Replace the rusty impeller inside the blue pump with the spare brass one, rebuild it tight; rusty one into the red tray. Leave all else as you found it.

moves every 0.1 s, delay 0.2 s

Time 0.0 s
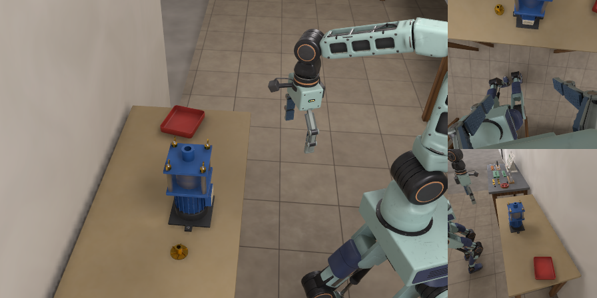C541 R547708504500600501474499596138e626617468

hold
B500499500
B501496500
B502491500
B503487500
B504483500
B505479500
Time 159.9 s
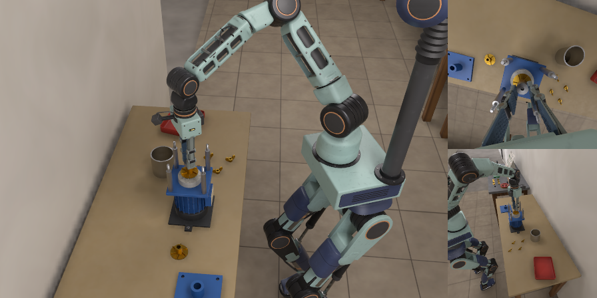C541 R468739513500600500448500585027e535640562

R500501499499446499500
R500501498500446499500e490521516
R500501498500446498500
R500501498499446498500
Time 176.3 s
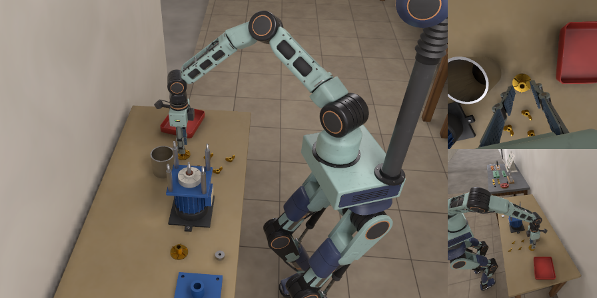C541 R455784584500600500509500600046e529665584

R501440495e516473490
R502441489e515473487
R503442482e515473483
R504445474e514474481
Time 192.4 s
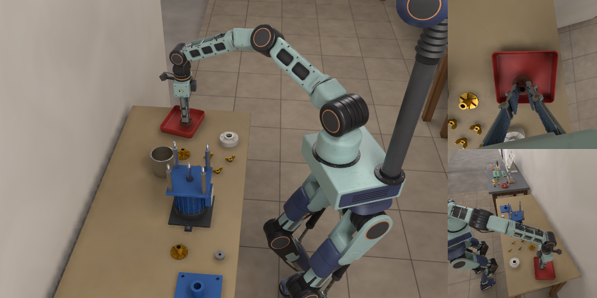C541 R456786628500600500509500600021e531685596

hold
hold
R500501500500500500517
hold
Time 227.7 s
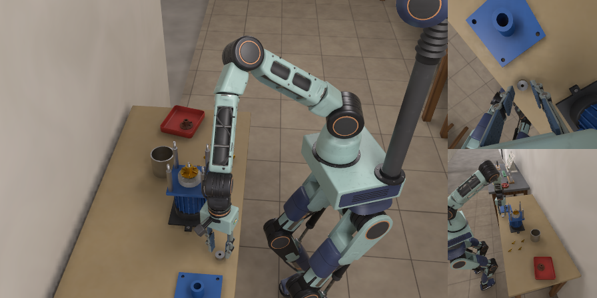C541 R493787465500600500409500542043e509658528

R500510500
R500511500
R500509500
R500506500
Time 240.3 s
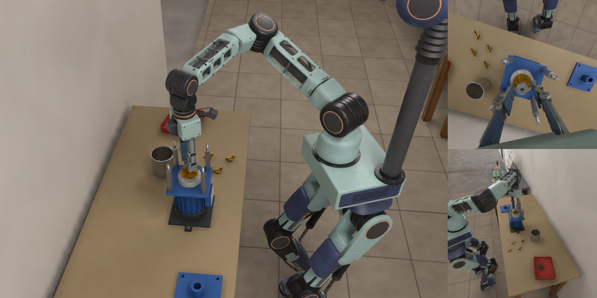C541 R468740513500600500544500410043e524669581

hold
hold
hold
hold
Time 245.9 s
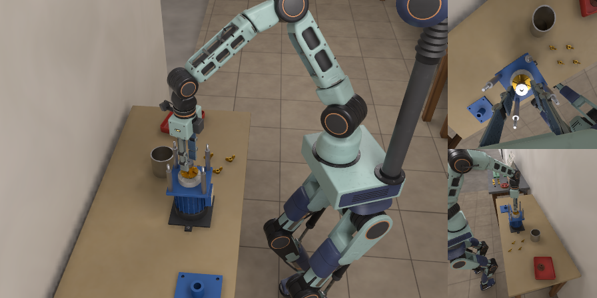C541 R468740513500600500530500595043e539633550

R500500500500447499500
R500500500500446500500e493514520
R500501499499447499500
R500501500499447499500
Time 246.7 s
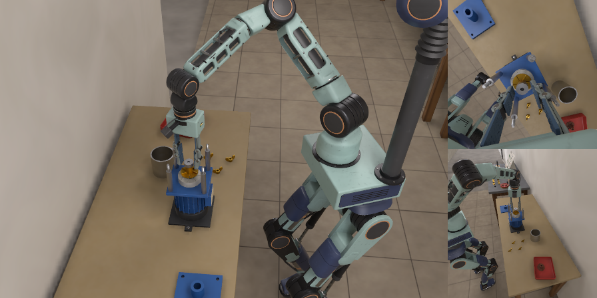C541 R468740513500600500403500524043e533645567

R500501499500445499500
R500501500500446500500e492521514
R500500500500446500500
R500500500500446499500
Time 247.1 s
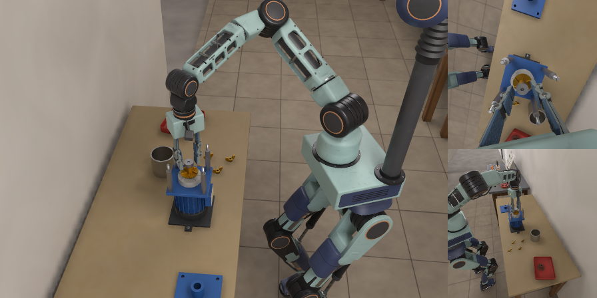C541 R468740513500600500416500446043e530653574

R500500499500446499500e492521510
R500501499499446499500
R500501500499447499500
R500500500500454500500e494516506
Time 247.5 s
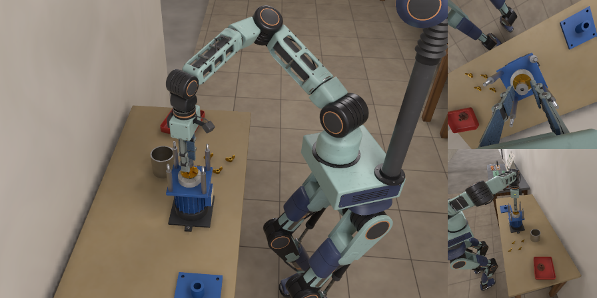C541 R468740513500600500492500400043e526664580

R500500499500463500500
R500500500500479500500
hold
hold
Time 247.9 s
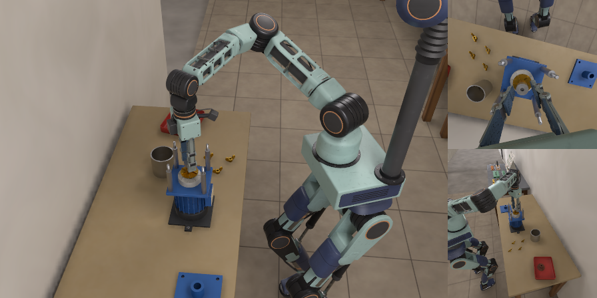C541 R468740513500600500544500410043e524669582

R500500500500500500469
hold
hold
hold
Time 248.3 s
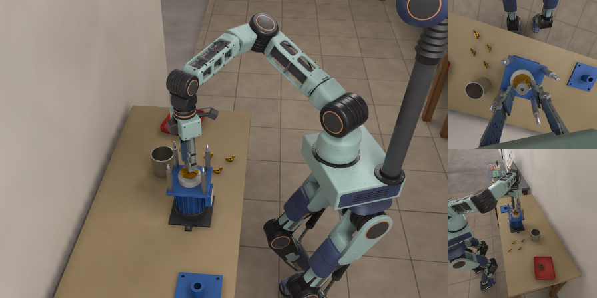C541 R468740513500600500544500410033e524669582

hold
hold
hold
hold
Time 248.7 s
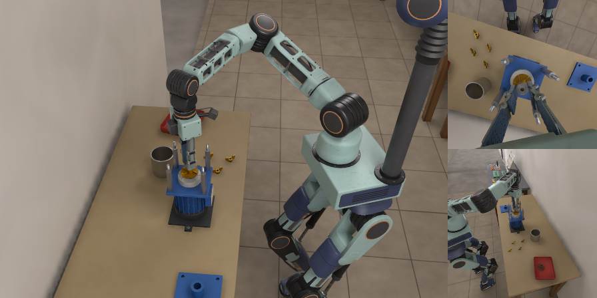C541 R468740513500600500544500410027e524669582

R500500500500517500500
R500500500500535500500e503490496
R500501500500546500500
R500501500501551500500
R500501500501553501500e507481492
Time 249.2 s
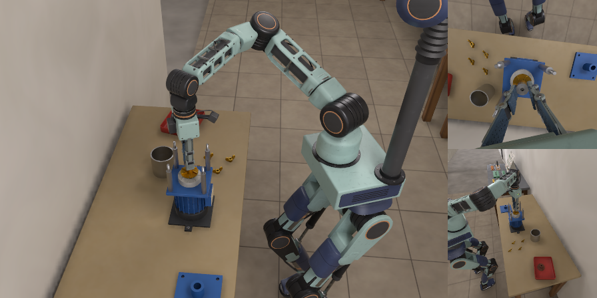C541 R468740513500600500520500402027e525667581

R500501500501553501500
R500501500501554500500
R500501500501554500500e507480488
R500501501501554501500
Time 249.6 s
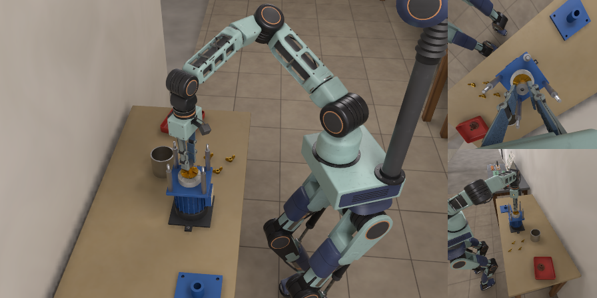C541 R468740513500600499445500417027e528659577

R500501501501555500500e507481486
R500501501501554500500
R500501501501554500500e507481483
R500501501502554500500
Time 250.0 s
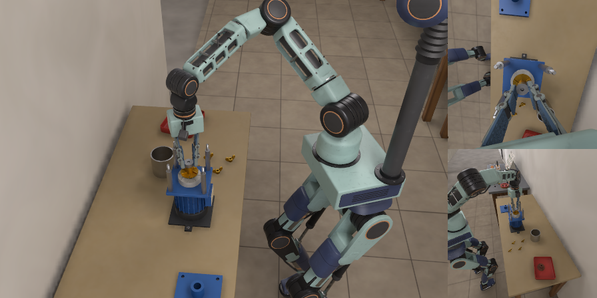C541 R468740513500600499400500494027e532648570

R500500501502554500500e507483481
R500500501501555500500
R500500501501554500500e506485481
R500500501501554500500
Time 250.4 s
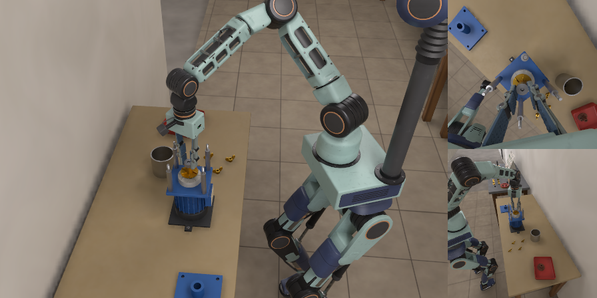C541 R468741513500600499420501560027e534642565

R500500501501553500500e506487480
R500500501502555500500
R500500501502554500500e505490481
R500500502502554500500
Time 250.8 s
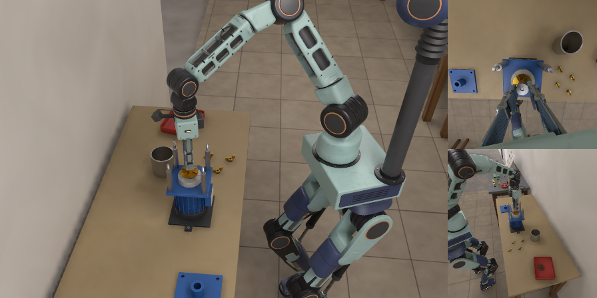C541 R468741513500600499490501599027e537636556

R500500502502553500500
R500500502502554500500
R500500502502554500500e502494484
R500499502502553500500
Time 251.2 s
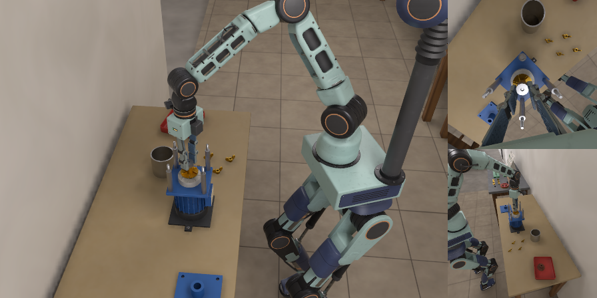C541 R468741513500600499565501576027e539632548

R500499502501553500500
R500499502501554499500
R500499502501553499500e501498488
R500499502501554500500
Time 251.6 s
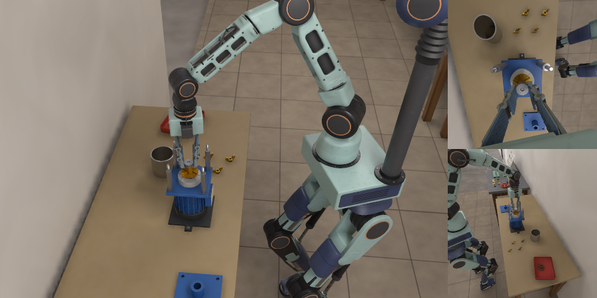C541 R468741513499600499600501504027e541629541

R500499502501554499500
R500499502501546499500
R500499502501536500516
R500499502501520500500
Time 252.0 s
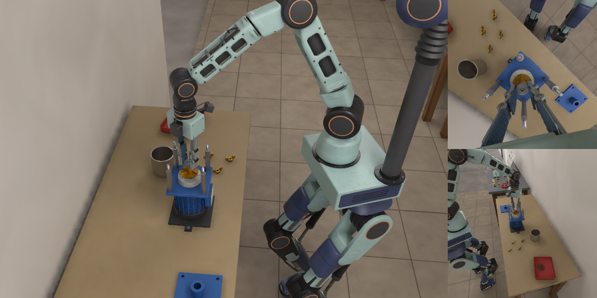C541 R468741513500600499572500430027e542628535

hold
hold
R500500499500497499500
R500500499500485499500
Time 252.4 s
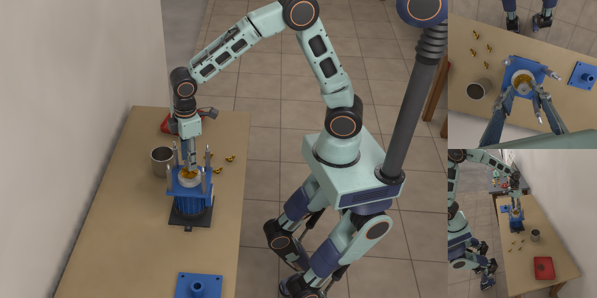C541 R468741514499600500544500410043e543627533

R500501500500471500500
R500500500500460500500
R501500500500454500500
R500500500500451500500e498502513
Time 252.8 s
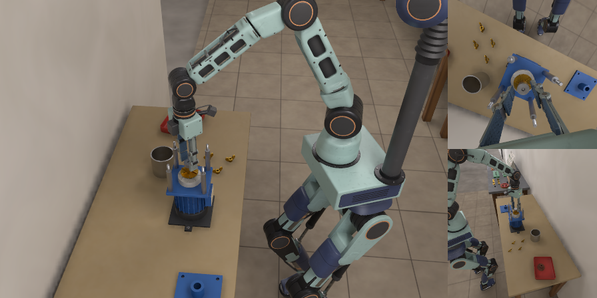C541 R468741513500600500569500428043e542628535

R500501500500451499500
R500501500500451499500
R500500499499452499500
R500500500499451500500e497504515
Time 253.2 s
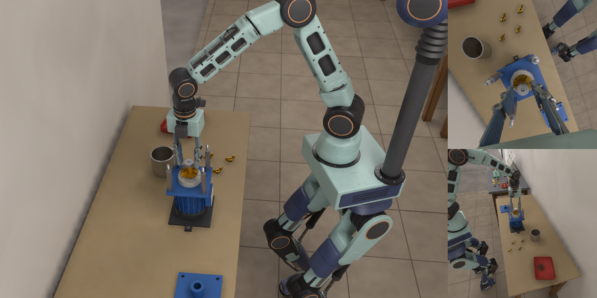C541 R468741513500600500600500493043e541629539

R500500501499451500500
R500500500500451499500
R501501499500453499500e496507514
R500501500500460500500
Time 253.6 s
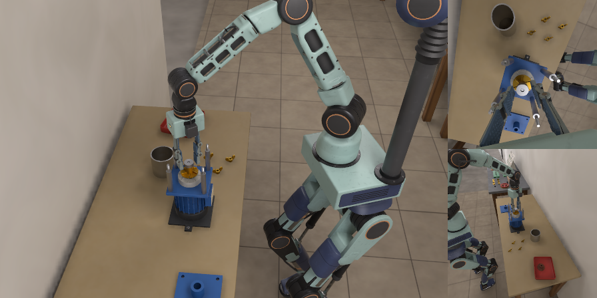C541 R468741514500600500584500555043e540630544

R500500501500468500500
R500500500500482500500
R500500500500494500500
hold
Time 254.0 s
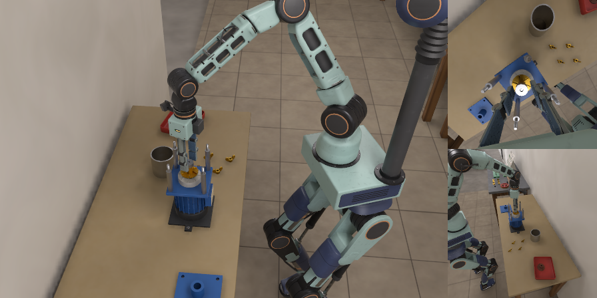C541 R468741513500600500534500594043e539632549

hold
R500500500500500500469
hold
hold
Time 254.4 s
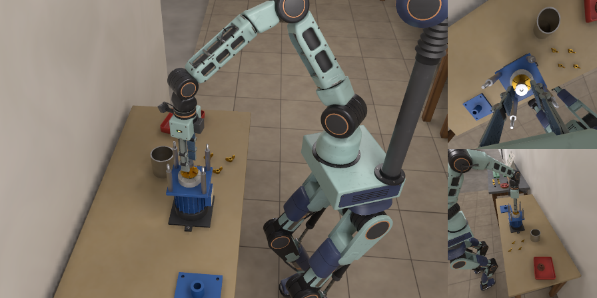C541 R468741513500600500532500595043e539632549

hold
hold
hold
hold
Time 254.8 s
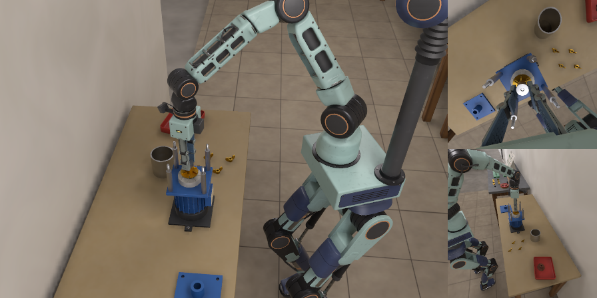C541 R468741513500600500532500595028e539632549

hold
R501500501500516500500
R501500502500532500500e501497493
R501500501500542500500
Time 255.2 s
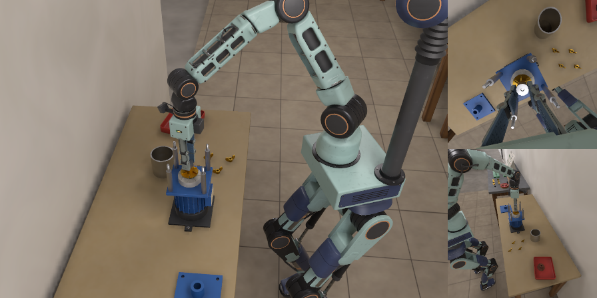C541 R468741513500600500540500592027e539632548

R500500501500547500500
R500500501500550500500
R500500501501549500500e503496488
R500499501501545500500
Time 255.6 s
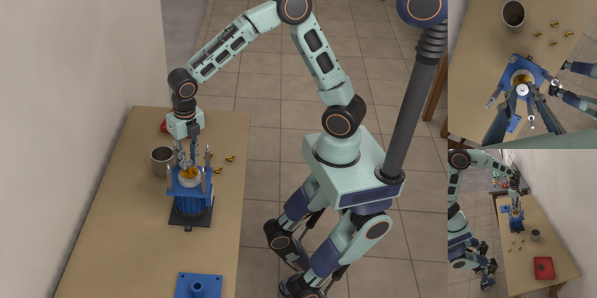C541 R468741513500600500584500554027e540630545

R500499501501540500500
R500499501501534500500
R500499501501530500500
R500499501501527500500
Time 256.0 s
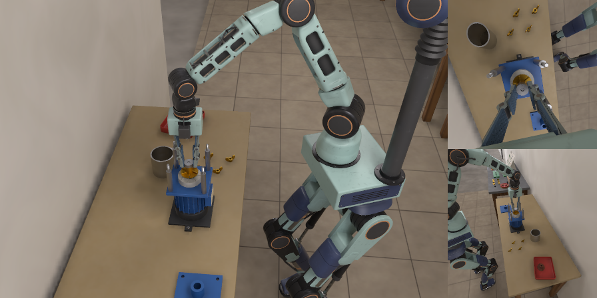C541 R468741513500600500600500493027e541629540

R500499501500524500500
R499499500500515500500
hold
hold
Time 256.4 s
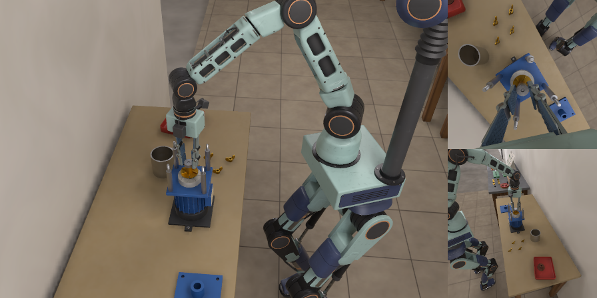C541 R468741513500600500591500459029e542628536

R499499500500501501514
hold
hold
hold
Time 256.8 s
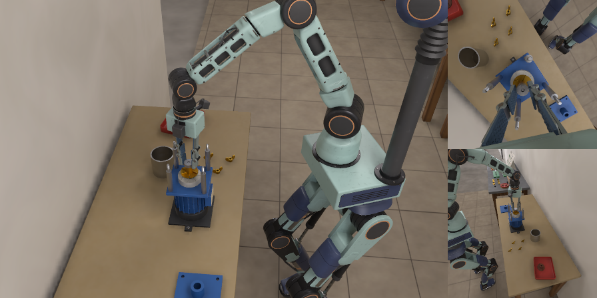C541 R468741513500600500591500457032e542628536

hold
hold
R500495500
R500487500e505497503
R500474500
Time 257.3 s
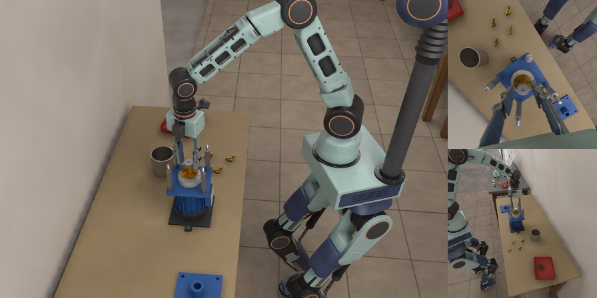C541 R468741513500600500590500457043e542628536

R499464501500500500540
R497458505500498500540
R493458513500493500540
R484464526500482499540
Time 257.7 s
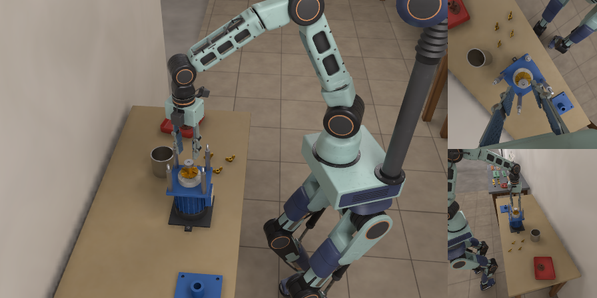C541 R467726514499600500591501458054e548625535

R476472539500472499537
R471484548500466499500e481514526
R470496552500463499500
R470509552500462500500
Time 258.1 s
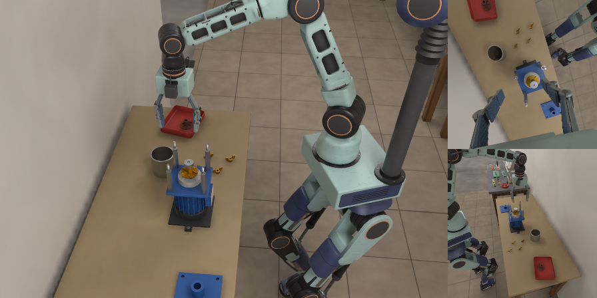C541 R460713527500600500599500487102e547626539

R471521548500462500500
R474533544500462500500
R478543537500463500500
R483551529500462501500e481529527
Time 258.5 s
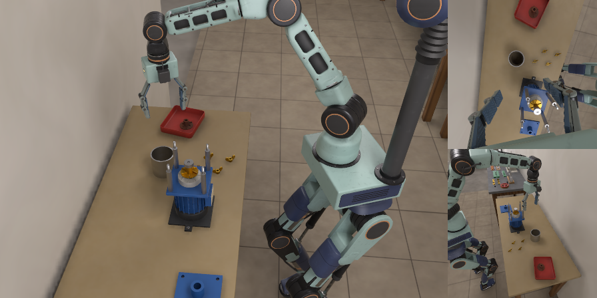C541 R447718549501600500590500544104e536635552

R487557522500461501500e483530526
R491559514500462501500e485528522
R495559508501464501500e487527518
R498555503501469501500e489525515
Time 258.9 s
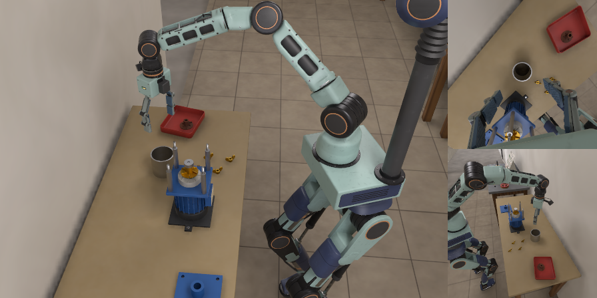C541 R440741561501600499552500586104e526648563

R500551501500476500500
R499540500500486500500
R500532499500493501500
R500521499
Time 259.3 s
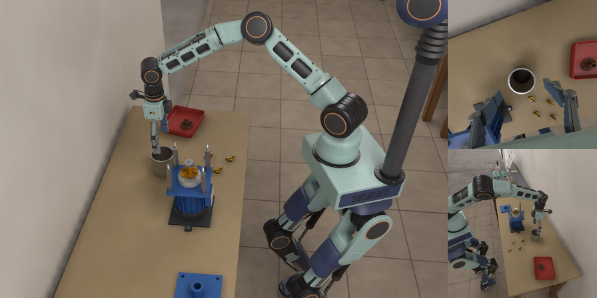C541 R439766562501600500511500599104e520662571

R501512501
R500505500
hold
R500500500
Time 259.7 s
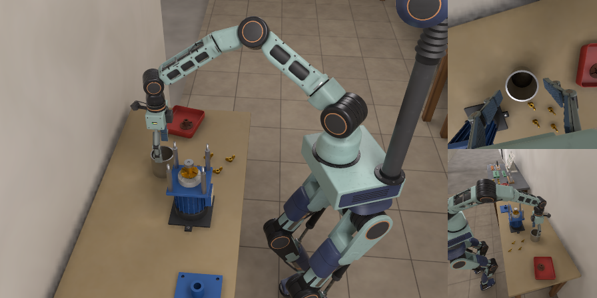C541 R439772562500600500508500600104e519664571

hold
R500501500
R500505500
R499510499
R499514499
R500516500
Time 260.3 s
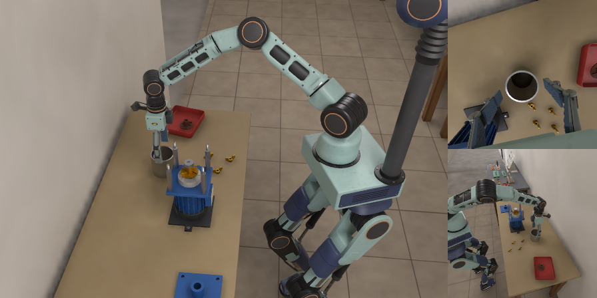C541 R439773562500600500509500600104e518665571

R501513500
R500509500
R500505499
R500502500
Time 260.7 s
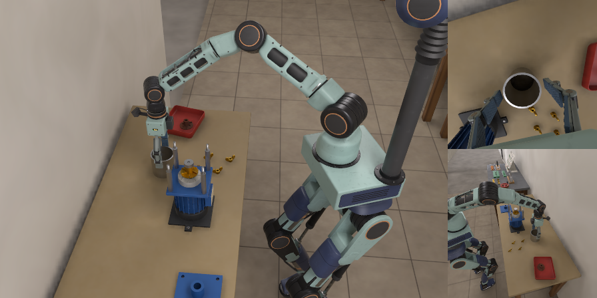C541 R439780562500600500509500600104e517668571

hold
R500500500500500500466
R500500500
hold
